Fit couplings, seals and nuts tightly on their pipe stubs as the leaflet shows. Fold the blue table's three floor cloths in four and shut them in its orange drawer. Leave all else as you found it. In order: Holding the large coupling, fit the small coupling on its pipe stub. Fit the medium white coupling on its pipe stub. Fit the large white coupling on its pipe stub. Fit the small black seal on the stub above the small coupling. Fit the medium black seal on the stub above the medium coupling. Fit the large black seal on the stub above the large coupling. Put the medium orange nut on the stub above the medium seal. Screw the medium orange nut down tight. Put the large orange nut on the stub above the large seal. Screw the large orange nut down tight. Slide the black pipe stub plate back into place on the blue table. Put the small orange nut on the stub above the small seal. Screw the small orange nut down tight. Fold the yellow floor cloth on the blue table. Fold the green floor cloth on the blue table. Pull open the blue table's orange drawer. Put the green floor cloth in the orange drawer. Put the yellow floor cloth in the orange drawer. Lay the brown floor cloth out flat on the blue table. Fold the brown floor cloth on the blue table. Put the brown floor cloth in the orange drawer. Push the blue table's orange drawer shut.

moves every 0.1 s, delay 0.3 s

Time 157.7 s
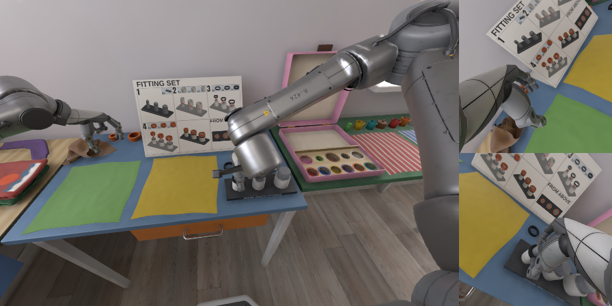C542 R506608339500600500486500599014t516529620i518572622m507548568r489547560e581512333 L395590366500600500462500407067t512490634i526407636m507407635r489456571e350546262 E492542

Rt503531490
Rt503531490
Rt503531490
Rt503531490
Rt503531490
Rt503531490
Rt503531490
Rt503531490
R502509498t503531490
R502507498t503531490
R501505499t503531490
R501503498t503531490
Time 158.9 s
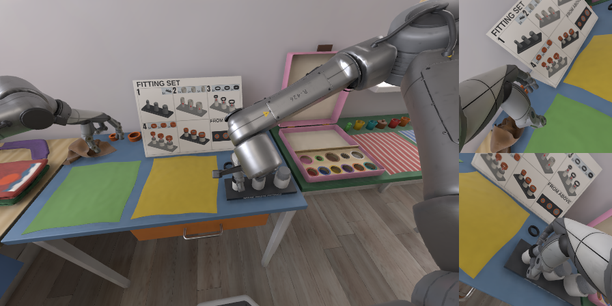C542 R506608339500600500486500599014t516529620i518572621m507548568r489547560e581512334 L395590366500600500462500407067t512490634i526407636m507407635r489456571e350546262 E492542

R501501498t503531489
R501500498t503531489
R501498499t503531489
R501497499t503531488
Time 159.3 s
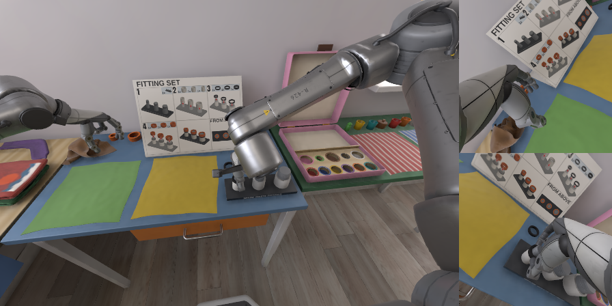C542 R506608339500600500486500599015t516529621i518572622m507548568r489547560e581512333 L395590366500600500462500407067t512490634i526407636m507407635r489456571e350546262 E492542

Rt503532488
Rt503531488
Rt503531488
Rt503531487
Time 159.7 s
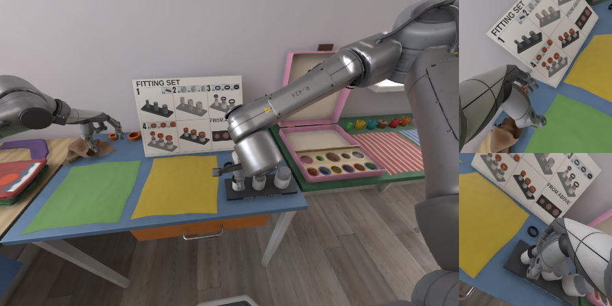C542 R506607338500600500486500599015t516529621i518572622m507548568r489547560e582511332 L395590366500600500462500407067t512490634i526407636m507407635r489456571e350545261 E492542

Rt503531487
Rt503531487
Rt503531488i506470484
R501501499t503531488
R501502499t502524492i504476489
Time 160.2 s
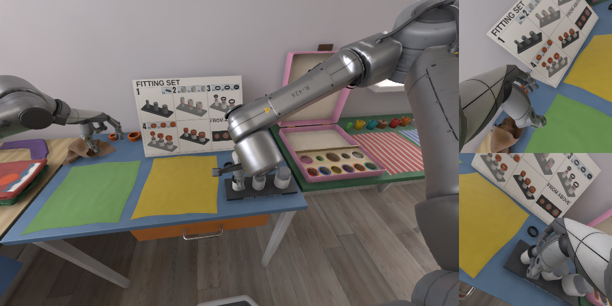C542 R507607338500600500486500599014t516530621i518572623m507548568r489547560e582511332 L395590366500600500462500407067t512490634i526407636m507407635r489456571e350545261 E492542

Rt501508498i501491497
Rt500500499i500500501
Rt500499500i500501500
hold
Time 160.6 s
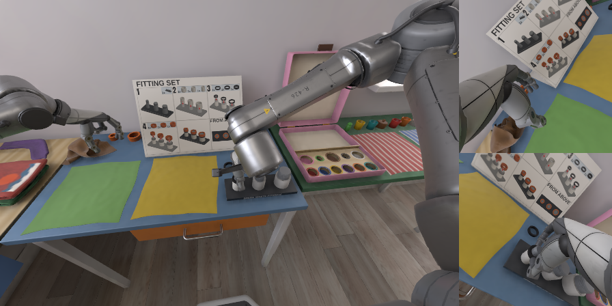C542 R506607338500600500486500599015t516530622i518572623m507548568r489547560e582511332 L395590366500600500462500407067t512490634i526407636m507407635r489456571e350545261 E492542

Rt500499500i500500499
Rt500498500i500502500
Rt499493500i499506500m500499503r500499503
Ri499507500m500500506r500499506
Rt499496500i499504500m500500506r500499506
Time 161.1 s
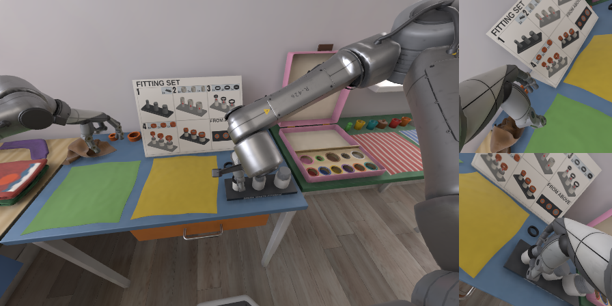C542 R507607338500600500486500599019t516527622i517575623m507548568r489547560e582511332 L395590366500600500462500407067t512490634i526407636m507407635r489456571e350545261 E492542

Rm500500507r500499505
Rm500499506r500498504
Rr500498504
R501500499
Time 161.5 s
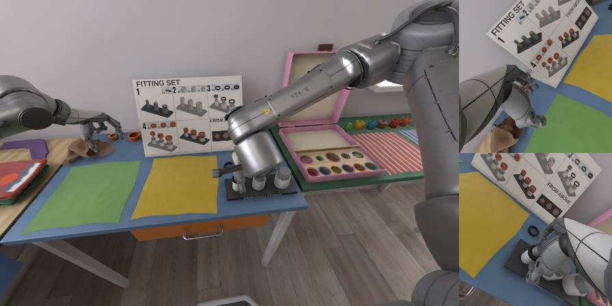C542 R507607338500600500486500599028t515520622i517581623m507548575r489545567e581511332 L395590366500600500462500407067t512490634i526407636m507407635r489456571e350545261 E492542

Rm500501502
Rm500501503
hold
R501499499
R501489499m500500503e502490495
R501478500t500498501i500502501
R500472501t499496503i500504503m501500500
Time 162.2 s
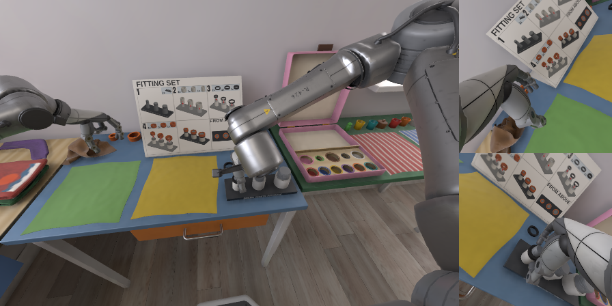C542 R507607338500600500486500599028t515520622i517581623m507547579r489543571e581511333 L395590366500600500462500407067t512490634i526407636m507407635r489456571e350546262 E492542

R500474505m500500499
R497483517
R493492530m500500499
R491498537m500500499
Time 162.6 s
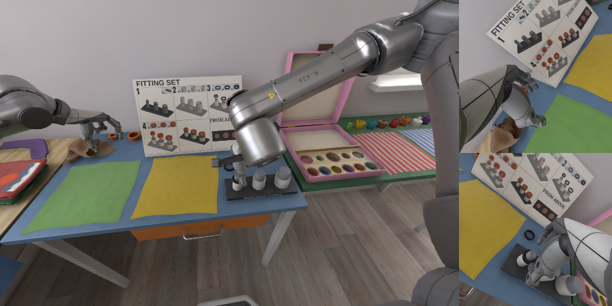C542 R506598339500600500486500599032t514518624i516584625m507547582r489543571e583505329 L395590366500600500462500407067t512490634i526407636m507407635r489456571e350545261 E492542

R491500538
R492502536e494507506
R493504533
R495510525
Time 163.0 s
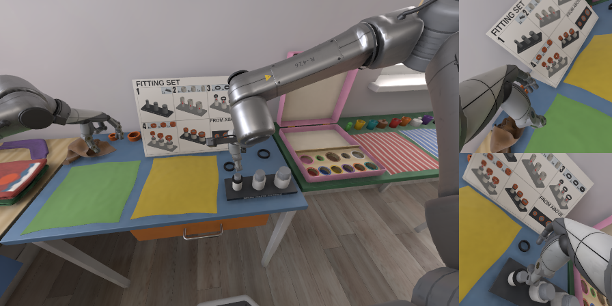C542 R503595351501600499486501599033t514517625i517585626m507547580r489543571e585505328 L395590366500600500462500407067t512490634i526407636m507407635r489456571e350545261 E492542

R497517516
R499522507
R500525502
R501528499
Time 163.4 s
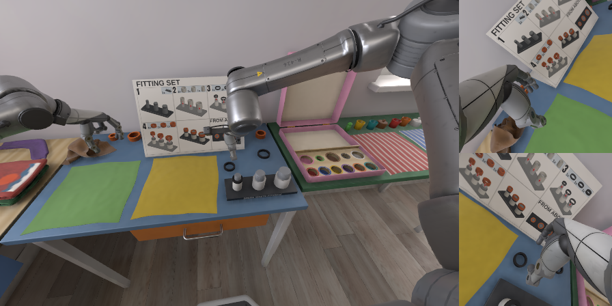C542 R500599364501600499486501599033t514517625i517585626m507547580r489543571e582508331 L395590366500600500462500407067t512490634i526407636m507407635r489456571e350545261 E492542

R501526499
R501517499
hold
hold
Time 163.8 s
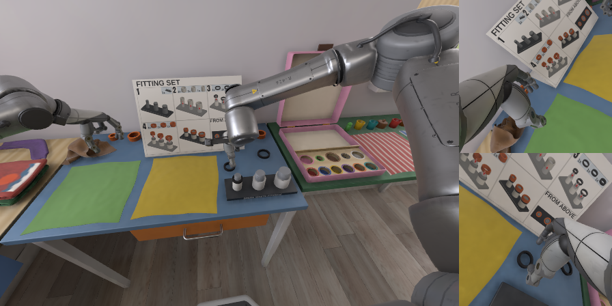C542 R500610365500600499486501599033t514516625i517585626m507547580r489543571e580515334 L395590366500600500462500407067t512490634i526407636m507407635r489456571e350545261 E492542

hold
hold
R501503500500506500500
R501506500500513500500
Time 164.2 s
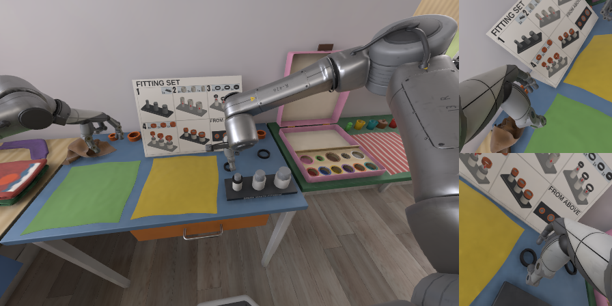C542 R500613365500600500486500599033t514516625i517585626m507547580r489543571e579518336 L395590366500600500462500407067t512490634i526407636m507407635r489456571e350545261 E492542

R501507499500516500500
R501507499501516500500
R501507499501516500500
R501507499500515500500
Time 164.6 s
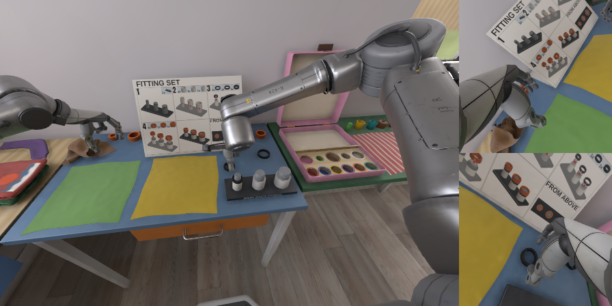C542 R500614365500600499498501600033t514516625i517585626m507547580r489543571e576519336 L395590366500600500462500407067t512490634i526407636m507407635r489456571e350545261 E492542

R500506499500509500500
R501505499
R501504499
R501504499500500500500
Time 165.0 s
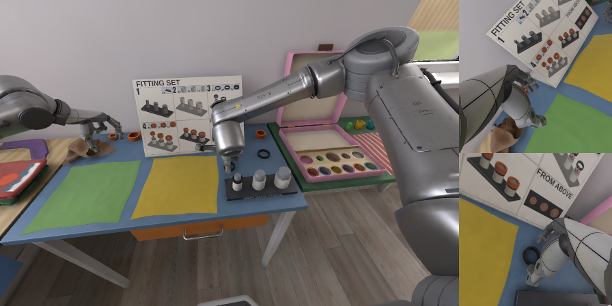C542 R500617365500600500520500598033t514517625i517585626m507547580r489543571e571522338 L395590366500600500462500407067t512490634i526407636m507407635r489456571e350545261 E492542

hold
hold
hold
Rt501503498i500496498
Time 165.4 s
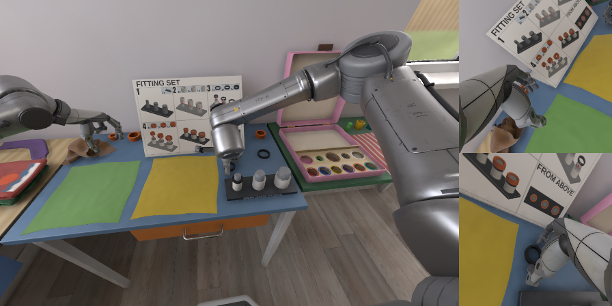C542 R500619365500600500521500598033t514517625i516585626m507547580r489543571e569523339 L395590366500600500462500407067t512490634i526407636m507407635r489456571e350545261 E492542

R501502499t501504498i500495498
R501502499t501504498i500495498
R501501499i500496499
R501501499i500495500
Rt500502500
Rt500499500i500500501
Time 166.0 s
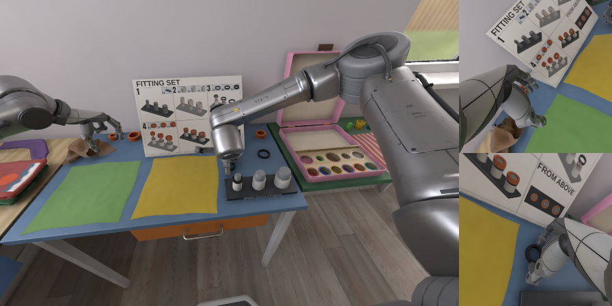C542 R500620365500600500521500598028t515520622i516581623m507547580r489543571e569524339 L395590366500600500462500407067t512490634i526407636m507407635r489456571e350545261 E492542

Rt500502500i500497499m500500498r500500498
Rt500503500m500500496r500500497
Rt500505499i501495499r500500497
Rt500505499m500500497r500500497
Ri500496500m500500497r500500497
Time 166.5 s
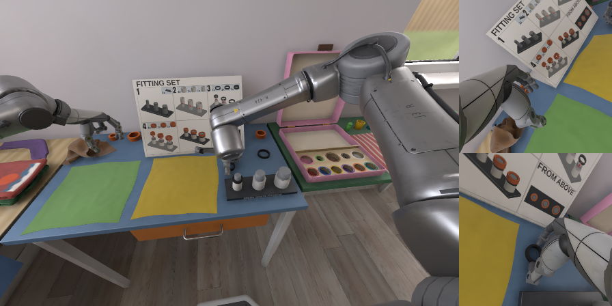C542 R500620365500600500521500598026t515520622i517579623m507547580r489543571e569524339 L395590366500600500462500407067t512490634i526407636m507407635r489456571e350545261 E492542

Rt500504500i500496500m500500497r500500497
Rt500504500i501495500m500500497r500501497
Rt500504500m500500497
Rt500504499i501495499m500500497r500501498
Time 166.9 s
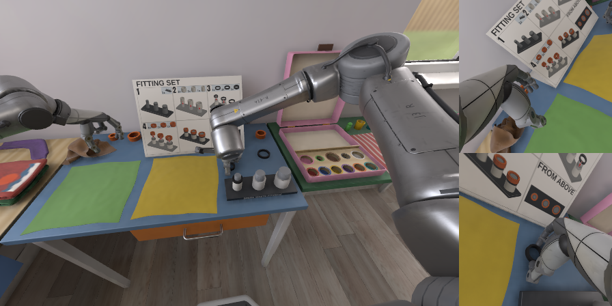C542 R500620365500600500521500598023t515523622i517576623m507547574r489543566e569524339 L395590366500600500462500407067t512490634i526407636m507407635r489456571e350545261 E492542

Rt500505499m500501498r500501498
Rt500505499i500495499
Rt500504500r500501499
hold
R501499499
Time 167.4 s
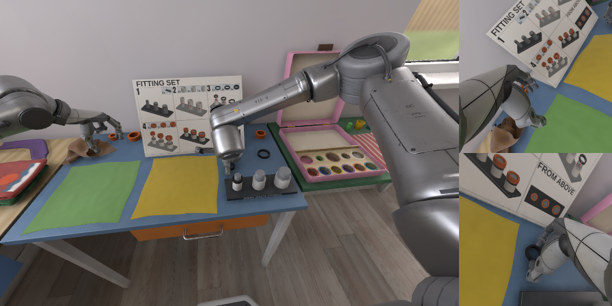C542 R500620365500600500521500598021t515524622i518575623m507548570r489545563e569524339 L395590366500600500462500407067t512490634i526407636m507407635r489456571e350545261 E492542

R501496499t500504499i501495499
R501492499e498495499
R501490500e499492498
R501489499
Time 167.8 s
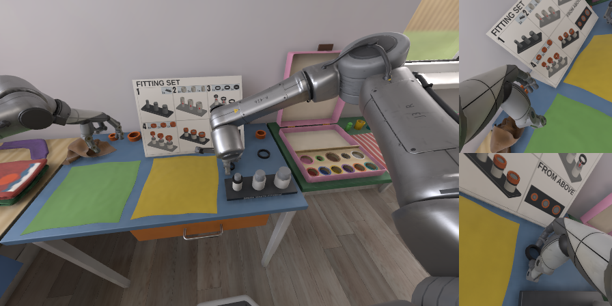C542 R500620365500600500521500598020t515525622i517574623m507548570r489546562e569524339 L395590366500600500462500407067t512490634i526407636m507407635r489456571e350545261 E492542

R501490499t500505499
R500490499
R501494500
R501497499
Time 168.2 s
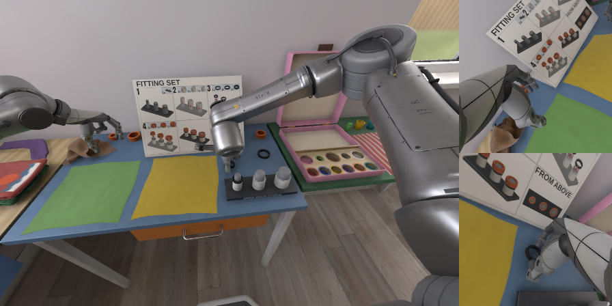C542 R500617365500600500521500598020t516525622i518573623m507548570r489546562e569521338 L395590366500600500462500407067t512490634i526407636m507407635r489456571e350545261 E492542

R501499499
hold
R501497499
R503488498
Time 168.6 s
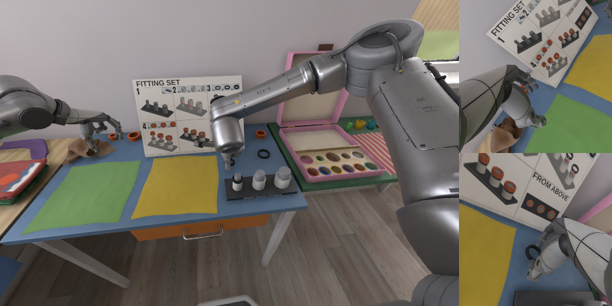C542 R500614365500600500521500598019t516525622i518573623m507548570r489546562e570519338 L395590366500600500462500407067t512490634i526407636m507407635r489456571e350545261 E492542

R505478497
R506472496
R505471496
R506474494
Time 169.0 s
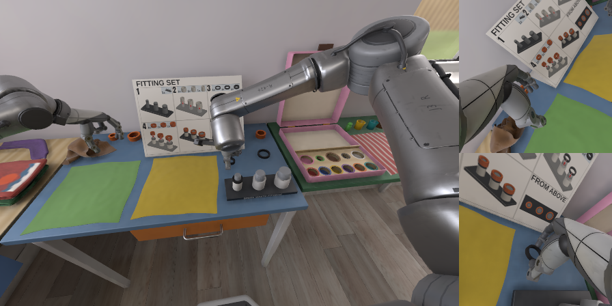C542 R500611365500600500521500598019t516526622i518573623m507548570r489546562e571518337 L395590366500600500462500407067t512490634i526407636m507407635r489456571e350545261 E492542

R508477492
R512482489500499500500
R516487485500497500500
R520493481500495500500
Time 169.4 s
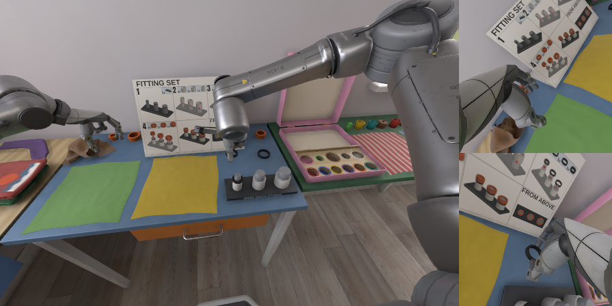C542 R503600363500600500521500598019t516526622i518573623m507548570r489546562e575511334 L395590366500600500462500407067t512490634i526407636m507407635r489456571e350545261 E492542

R522497479500495500500
R523499478499495499500
R523499477499495499500
R523499476500495500500
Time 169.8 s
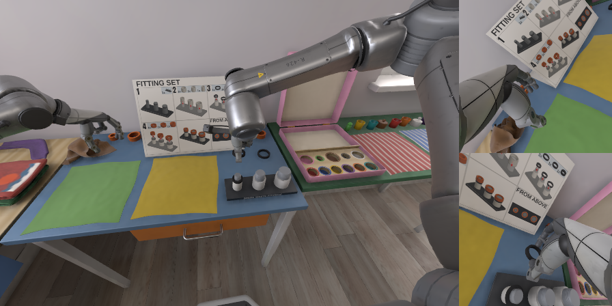C542 R509596356499600501516500599019t516526622i518573623m507548570r489546562e583507330 L395590366500600500462500407067t512490634i526407636m507407635r489456571e350545261 E492542

R523499476500495500500
R522500478499495500500e521497487
R519502481499496500500
R512504488
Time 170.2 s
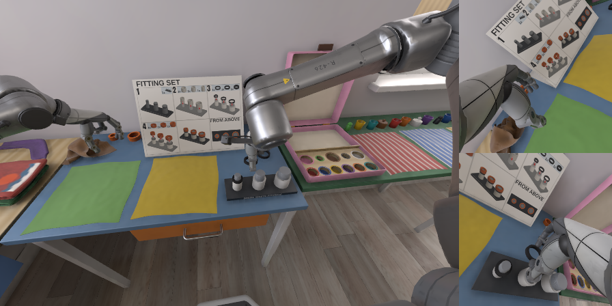C542 R519595347500600501508499600019t516526622i518573623m507548570r489546562e593506326 L395590366500600500462500407067t512490634i526407636m507407635r489456571e350545261 E492542

R506507494
R502508498
R501508499
hold
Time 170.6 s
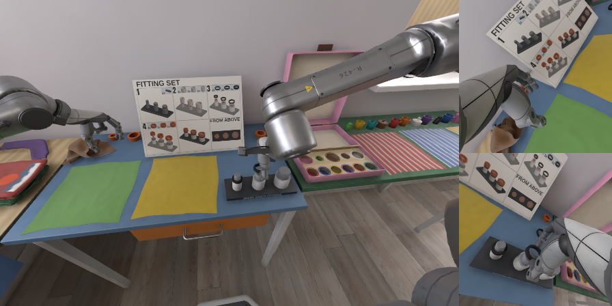C542 R525597341500600500504500600019t516526622i518573623m507548570r489546562e600505321 L394590366500600500462500407067t512490634i526407636m507407635r489456571e349546262 E492542

hold
hold
R500500499t500503500i500497500
Rm500500501r500500501
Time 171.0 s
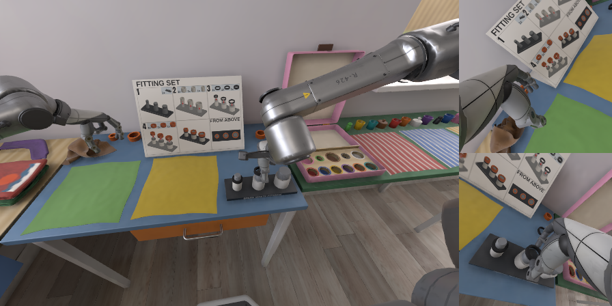C542 R525600341500600500504500600019t516526622i518573623m507548570r489546562e600507322 L395590366500600500462500407067t512490634i526407636m507407635r489456571e350546261 E492542

Rt500502500i500498500m500500502r500499502
R501500499m500499502r500499503
R501501499m500499502
Rm500500502r500500502
Rt500502500m500500502
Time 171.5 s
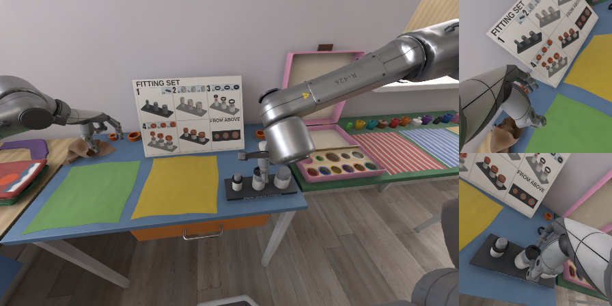C542 R525600341500600500504500600020t516525622i517574624m507548571r489545563e600507323 L395590366500600500462500407067t512490634i526407636m507407635r489456571e350545261 E492542

Rr500500501
Ri500498499m500500501
Rm500500501r500499501
hold
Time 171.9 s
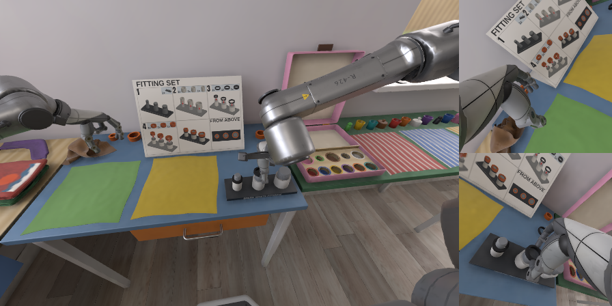C542 R525600341500600500504500600020t515525622i517574624m507547574r489545565e600507323 L395590366500600500462500407067t512490634i526407636m507407635r489456571e350546261 E492542

hold
Rt500501500i500499500
R500500499t500501500i500499500
Rt500499500i500501500
hold
Rt500499500i500501500
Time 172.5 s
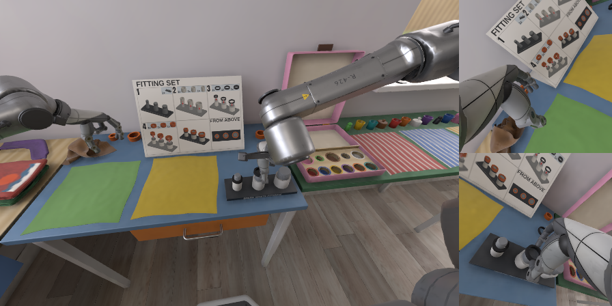C542 R525600341500600500504500600020t515524623i517575624m507547575r489544566e600507323 L395590366500600500462500407067t512490634i526407636m507407635r489456571e350546261 E492542

Rt500499500i500501500
Rt500499500
R501500499
R501501499
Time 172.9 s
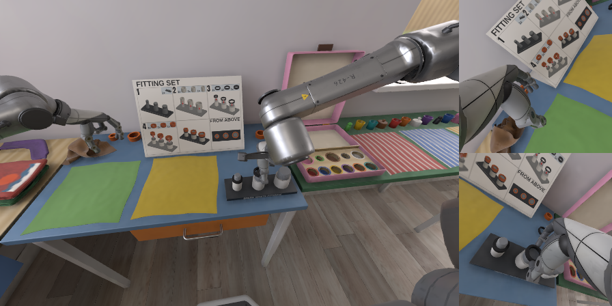C542 R525600341500600500504500600023t515523623i517576624m507547575r489544566e599507323 L395590366500600500462500407067t512490634i526407636m507407635r489456571e350546261 E492542

hold
R501502500
hold
R501502499
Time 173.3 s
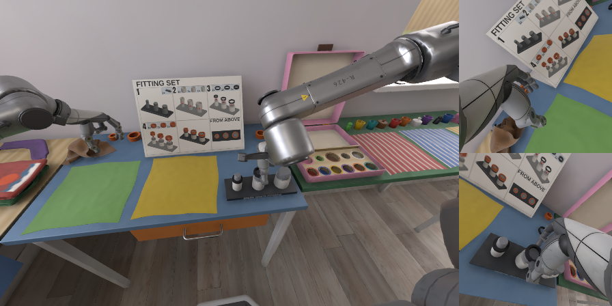C542 R525601341500600500504500600025t515522623i517577624m507547575r489544566e599508323 L395590366500600500462500407067t512490634i526407636m507407635r489456571e350546261 E492542

R501502499i500499499
R501502499
R501502499
hold
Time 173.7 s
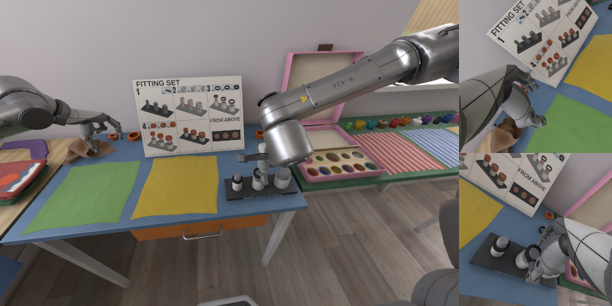C542 R525602341500600500504500600025t515521623i517578624m507547575r489544566e599508324 L395590366500600500462500407067t512490634i526407636m507407635r489456571e350545261 E492542

Rt500504499i500498500m500500505r500500504
Rt501506499i501495499m500500502r500500502
Rm500500497r500501498
Ri501494499m500500497r500500497
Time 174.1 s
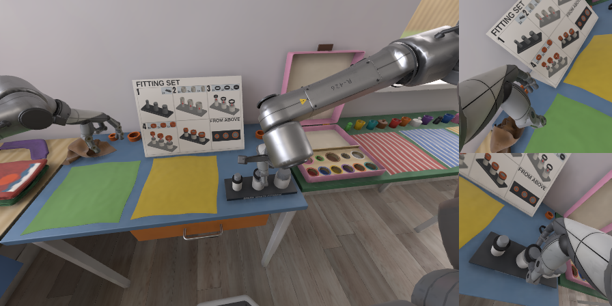C542 R525602341500600500504500600026t515521623i517578623m507547575r489544567e599509324 L395590366500600500462500407067t512490634i526407636m507407635r489456571e350545261 E492542

Rt500505499m500500497r500500497
Rt500505499i500495499m500500497r500501497
R501501499t501511498i502490497
R501503499t501519495i503482493
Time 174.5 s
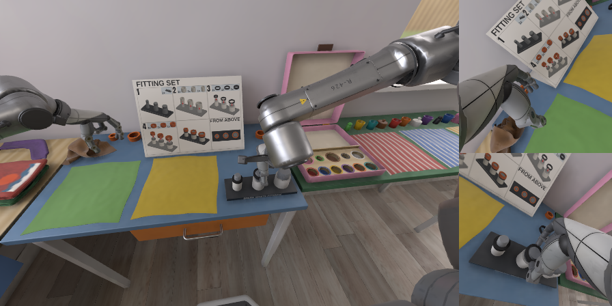C542 R525602341500600500504500600025t515522622i517578624m507547575r489544566e599509324 L395590366500600500462500407067t512490634i526407636m507407635r489456571e350546261 E492542

R501504499t502525493i504476490m500501498r500501498
R500505499t502524493m500501498r500501498
R500505498t502525492i504477491m500501497r500501498
R500506498t502525492
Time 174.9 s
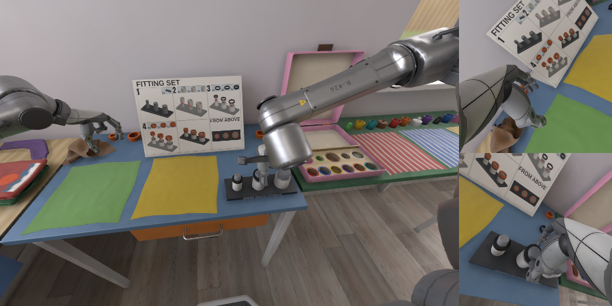C542 R525603341500600500504500600021t515524622i518576623m507547572r489545563e599509324 L395590366500600500462500407067t512490634i526407636m507407635r489456571e350546261 E492542

R500507499t502525492r500500499
R501506499t502525492i504476490m500500499
R501506499t502525492
R501507499t502525492
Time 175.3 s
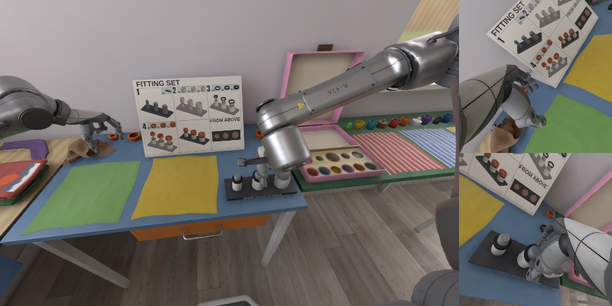C542 R525605341500600500504500600022t515524622i517576623m507549568r489546561e598510325 L395590366500600500462500407067t512490634i526407636m507407635r489456571e349546262 E492542

R501508499t502525493
R501509499t502525493
R501510499t502525494
R501511499t502525494
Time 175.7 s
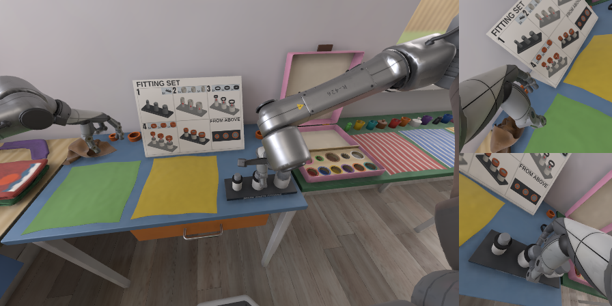C542 R525605341500600499504501600022t515524621i517576623m507549568r489546561e599511326 L395590366500600500462500407067t512490634i526407636m507407635r489456571e350546262 E492542

R501512499t502525495
R501513499t502525495
Rt502525495
R501513499t502525495
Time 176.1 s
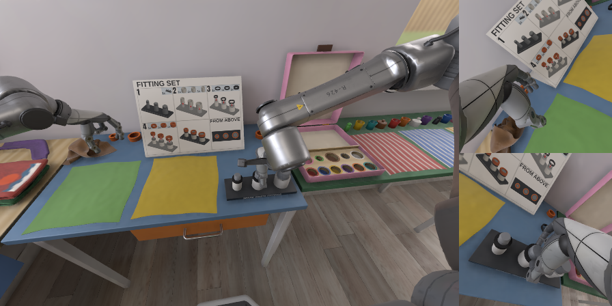C542 R525606341500600499504501600022t515524620i517576623m507549568r489546561e599512326 L394590366500600500462500407067t512490634i526407636m507407635r489456571e350546262 E492542

Rt502525495
Rt502525495
Rt502525495
Rt502525495
Rt502525495
R501511499t502529493i505472487
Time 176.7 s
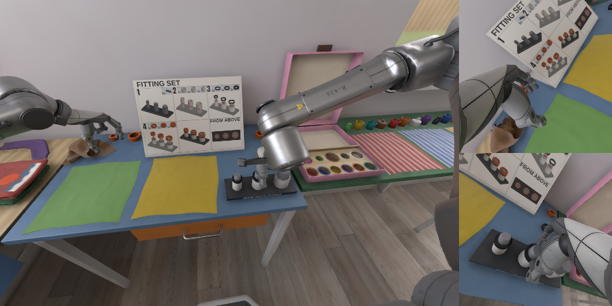C542 R525606342499600498504502600023t515524620i517576623m507549568r489546561e599512326 L394590366500600500462500407067t512490634i526407636m507407635r489456571e350546263 E492542

R501507499t503530492i506471486
R501505499t501516498i503484495
Rt500500499i500500501
Rt500500499i500501500
R501505498t500499500
Ri500500499
Rt500499501
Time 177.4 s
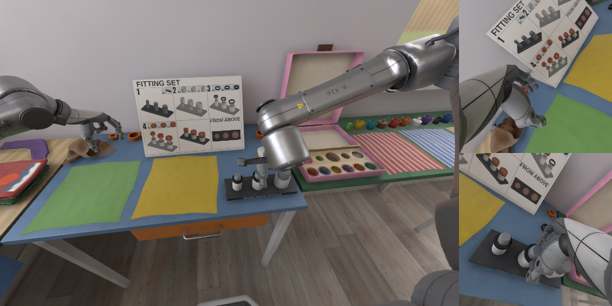C542 R525606341500600499504501600024t515523620i517577623m507549568r489546561e599511326 L394590366500600500462500407067t512490634i526407636m507407635r489456571e350546262 E492542

Rt499495503i499504501m500500501r500500501
Rt498493506i499508504m500499506r500498505
Ri499508504m500498508r500499506
Rt500498502i500503502m500499508r500499506
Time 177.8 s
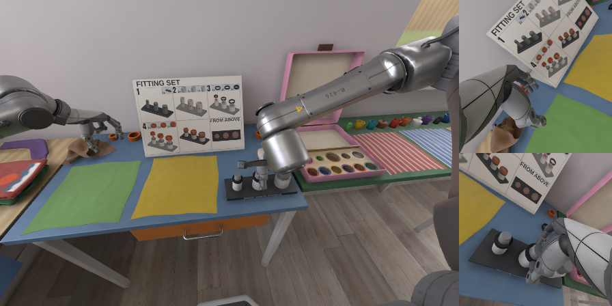C542 R525607341500600499504501600026t515521620i517579623m507549568r489546561e598512326 L395590366500600500462500407067t512490634i526407636m507407635r489456571e350545261 E492542

Rt500501500i500499500m500500506r500499505
Rr500499504
R501494499m500500503
R501484499m500500503
